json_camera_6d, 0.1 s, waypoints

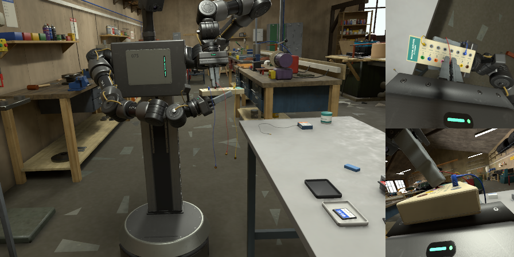R 126 -134 1157, 91 -42 4, 17 27 -95, 60. L 85 -166 1153, 11 99 -13, -98 9 -16, 4. Camera 420, -4 -96 -27
{"right": {"position": [0.126, -0.134, 1.157], "rotation": [-0.387, -0.867, -0.314, 0.169, 0.268, -0.948], "gripper": 0.060}, "left": {"position": [0.085, -0.166, 1.153], "rotation": [0.147, -0.142, -0.979, -0.983, 0.089, -0.160], "gripper": 0.004}}

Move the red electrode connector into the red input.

{"right": {"position": [0.128, -0.141, 1.157], "rotation": [-0.379, -0.869, -0.318, 0.170, 0.272, -0.947], "gripper": 0.045}, "left": {"position": [0.085, -0.160, 1.155], "rotation": [0.142, -0.129, -0.981, -0.985, 0.079, -0.153], "gripper": 0.000}}
